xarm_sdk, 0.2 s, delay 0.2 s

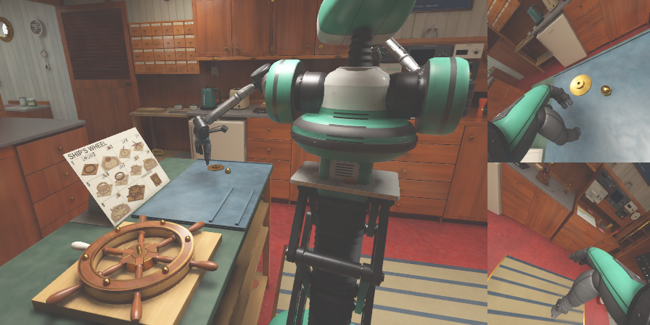R 596 14 471, 0 0 -100, 100 0 0, 96, tips 15 -12 123, 21 106 124, 4 106 125, -13 107 122, -28 104 102. L 241 656 101, 0 -1 -100, -85 -53 0, 49, tips 15 -15 124, 24 -79 125, 6 -78 125, -10 -40 66, -21 -39 60. Base. Camera -876 -70 558, 85 40 -34, 42 -91 -2
right.set_servo_cartesian([596.0, 13.7, 471.1, -179.9, 0.0, 90.0])
right.set_gripper_position(850)
right.move_thumb(14.9, -12.0, 123.1)
right.move_index(21.1, 105.6, 124.2)
right.move_middle(3.9, 106.3, 125.3)
right.move_ring(-12.6, 106.7, 121.6)
right.move_little(-28.2, 104.4, 102.2)
left.set_servo_cartesian([240.6, 656.2, 101.0, 179.8, -0.3, -58.2])
left.set_gripper_position(431)
left.move_thumb(15.1, -14.9, 124.3)
left.move_index(23.7, -78.7, 125.2)
left.move_middle(6.0, -78.4, 125.2)
left.move_ring(-9.6, -40.4, 65.7)
left.move_little(-21.4, -39.1, 60.0)
base.move(0.0, 0.0, 0.0)

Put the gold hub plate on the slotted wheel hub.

right.set_servo_cartesian([595.9, 13.8, 471.0, -179.8, 0.0, 90.0])
left.set_servo_cartesian([342.0, 683.1, 94.1, 180.2, -0.1, -68.1])
left.set_gripper_position(434)
left.move_thumb(15.2, -14.6, 124.4)
left.move_index(23.7, -78.9, 125.2)
left.move_middle(6.0, -78.6, 125.2)
left.move_ring(-9.6, -40.4, 65.5)
left.move_little(-21.2, -39.1, 60.1)
base.move(-0.1, 0.0, 0.0)
